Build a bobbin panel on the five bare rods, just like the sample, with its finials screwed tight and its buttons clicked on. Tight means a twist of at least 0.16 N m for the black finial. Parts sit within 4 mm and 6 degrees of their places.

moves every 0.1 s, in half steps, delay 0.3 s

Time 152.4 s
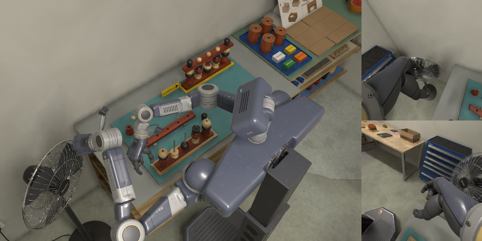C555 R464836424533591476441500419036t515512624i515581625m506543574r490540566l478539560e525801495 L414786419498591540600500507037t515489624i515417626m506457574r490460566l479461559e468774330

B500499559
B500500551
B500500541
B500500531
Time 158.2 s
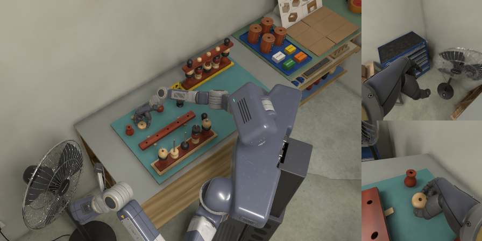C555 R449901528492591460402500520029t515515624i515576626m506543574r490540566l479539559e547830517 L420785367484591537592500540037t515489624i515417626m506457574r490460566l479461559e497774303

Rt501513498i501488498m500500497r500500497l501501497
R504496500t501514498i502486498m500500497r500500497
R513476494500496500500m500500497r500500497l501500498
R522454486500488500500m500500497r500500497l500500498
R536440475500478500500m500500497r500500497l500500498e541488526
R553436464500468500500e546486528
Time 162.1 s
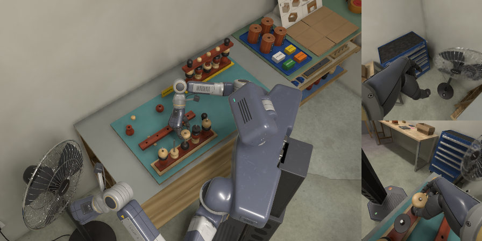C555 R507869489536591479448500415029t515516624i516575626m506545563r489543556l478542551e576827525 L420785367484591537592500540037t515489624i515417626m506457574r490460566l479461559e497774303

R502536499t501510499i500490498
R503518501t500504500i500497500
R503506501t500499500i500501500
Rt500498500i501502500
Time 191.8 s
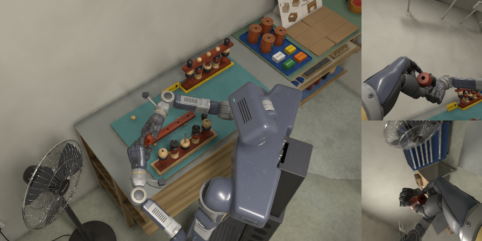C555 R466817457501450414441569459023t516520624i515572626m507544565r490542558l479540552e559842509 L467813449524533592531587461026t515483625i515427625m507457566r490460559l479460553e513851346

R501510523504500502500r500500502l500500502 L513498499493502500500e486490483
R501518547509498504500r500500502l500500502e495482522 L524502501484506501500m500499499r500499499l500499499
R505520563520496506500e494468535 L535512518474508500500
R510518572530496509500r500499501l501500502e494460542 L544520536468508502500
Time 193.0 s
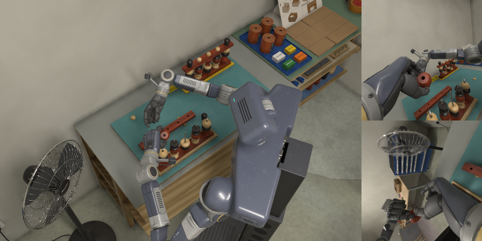C555 R471826485512494401432572487027t515518624i515576626m506543574r490540566l479539559e559826525 L486825465535572560522556420027t515483625i515427625m507455563r490457556l478458551e479828342

R519504545535494511500 L546532554465508501500e456450599
R518504543536494512500 L546532554465508501500e468450606
R518504543535494511500 L547534551467510500500
R517504541534494512500 L542532547469510501500
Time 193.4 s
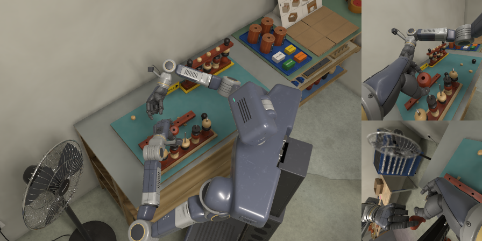C555 R474829496517522404426567503027t515518624i515576626m506543574r490540566l479539559e561819530 L495833477539585535515531406027t515483625i515427625m507455563r490457556l478458551e466815362

R519504540534492512500e519474514 L533524536475506502500
R519504540535492511500 L524516523484504501500
R518504539536494512500 L514512510491502501500
R518506539536494512500 L506508501496502500500
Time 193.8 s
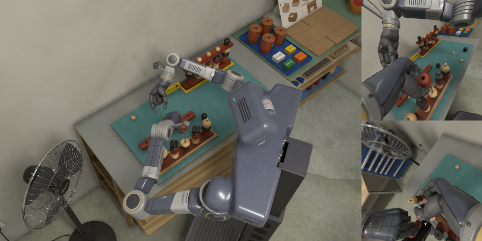C555 R478831507518548414420558516027t515518624i515576626m506543574r490540566l479539559e565814533 L505841487540591510508507401027t515483625i515427625m507455563r490457556l478458551e464807383

R518506539535494511500
R519506540535494511500 L503500498
R520506539536494512500e529488505
R520506539535494511500e533490503
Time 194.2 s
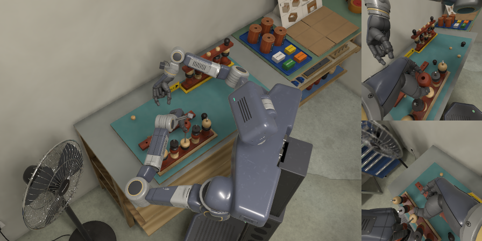C555 R482834517517571432414545526027t515518624i515576626m506543574r490540566l479539559e571811535 L507844490540592502506500400027t515483625i515427625m507455563r490457556l478458551e464806388

R519506538535494511500e531496499
R519508538536492512500e534500497
R519508538535492511500
R518508539535494511500
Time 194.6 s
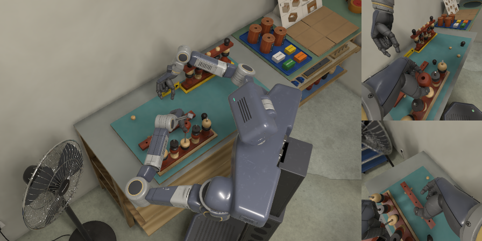C555 R486836528512588455410529532027t515518624i515576626m506543574r490540566l479539559e578809535 L507844490540592503506500400027t515483625i515427625m507455563r490457556l478458551e465806388

R519508538535494511500
R519508538534494512500
R517506530527496509500 Lt500485497
R512504519519496507500
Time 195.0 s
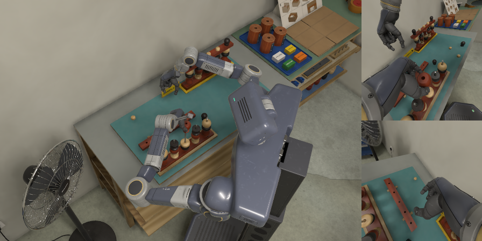C555 R489839538506598481406512532027t515518624i515576626m506543574r490540566l479539559e586810534 L507844490540592503506500400027t515483625i515427625m507455563r490457556l478458551e465806388

R505502508510498505500
hold
hold
hold
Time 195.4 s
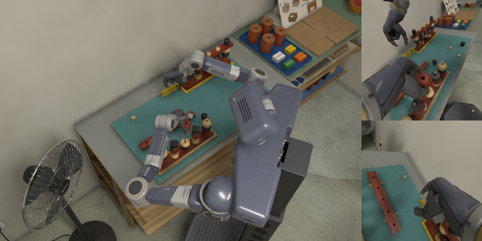C555 R492840545500600499405500530027t515518624i515576626m506543574r490540566l479539559e591813531 L507844490540592503506500400027t514483624i514427625m507455563r490457556l478458551e465806388

hold
hold
hold
R500498496
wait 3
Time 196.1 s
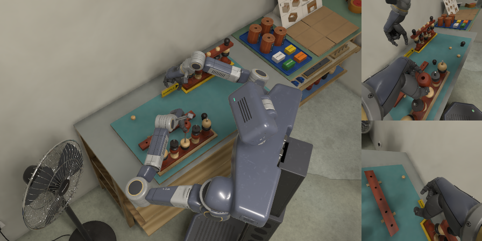C555 R492841545499600500405500531027t515518624i515576626m506543574r490540566l479539559e591813531 L507844490540592503506500400027t514483624i514427625m507455563r490457556l478458551e465806388

L501508497499500498500
L501518497496500498500
L501520497
L499520498
L501522497
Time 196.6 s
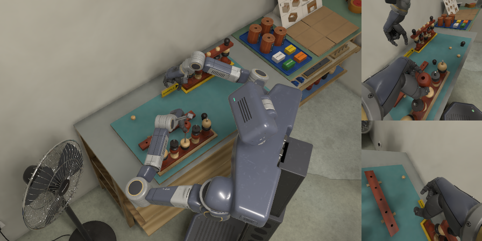C555 R492841545499600500405500530027t515518624i515576626m506543574r490540566l479539559e591813531 L507845490541591502506499400027t514483624i514427625m507455563r490457556l478458551e465807388

L501526497e503506501
L501542497
L501560497
L501568497
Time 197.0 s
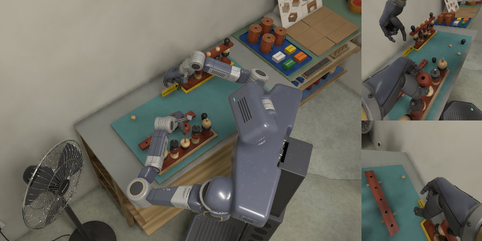C555 R492841545499600500405500531027t515518624i515576626m506543574r490540566l479539559e591813531 L507850490541591501506498400027t514483624i514427625m507455563r490457556l478458551e466809388

L501564497
L502548496e508518502
L501532497t501489498i502511498
L501516497t500496500i500504500
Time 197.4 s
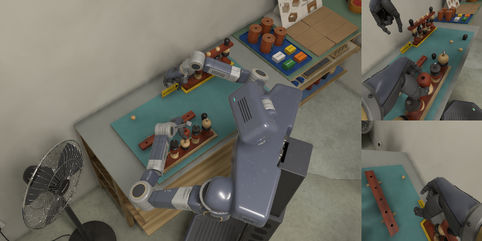C555 R492841545499600500405500530027t515518624i515576626m506543574r490540566l479539559e591813531 L507864490541591501506498400027t514483624i514427625m507455563r490457556l478458551e469817387

L502506499t500501500i500499500
Lt500502500i500498500
Lt500503500i500497500
Lt500504500i500496500
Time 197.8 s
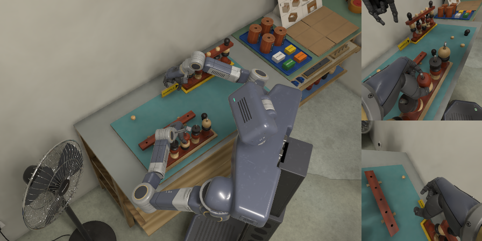C555 R492841545499600500405500530027t515518624i515576626m506543574r490540566l479539559e591813531 L507870490541591501506498400028t514484624i515426626m507455563r490457556l478458551e470818387

Lt501505500i500494500m500501505r500500503l500501504
L502498496t501502500m500501506r500501504l500501503
Lt501500500m500500506r500502507l501502506
L501486497m500500506l500501503
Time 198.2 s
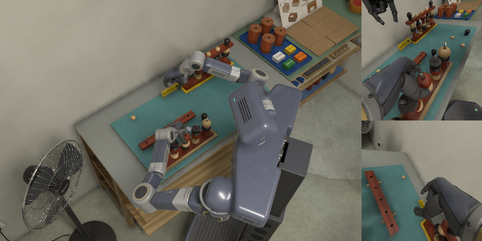C555 R492841545499600500405500530027t515518624i515576626m506543574r490540566l479539559e591813531 L507870490541591501506498400036t514489624i515420626m507456566r490458558l478459553e470819387

L501462497498498501500m500501505r500500503l500500503
L496436505498496504500i500499500r500500502l500500502
L486416516497490507500m500500502r500500502e482444524
L479426530496484509500l501500501
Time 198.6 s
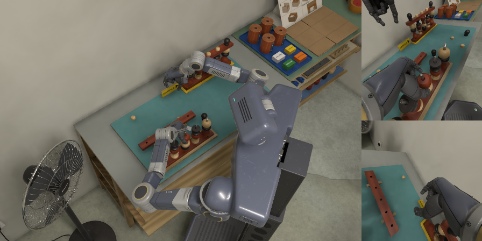C555 R492841545499600500405500530027t515518624i515576626m506543574r490540566l479539559e591813531 L507867490541591501507498400036t515489624i515419626m507456572r490459563l478460557e469817387

L470458543495478515500l501500501
L465496549494472520500r500501501
L466530548494470520500
L467558545494472520500
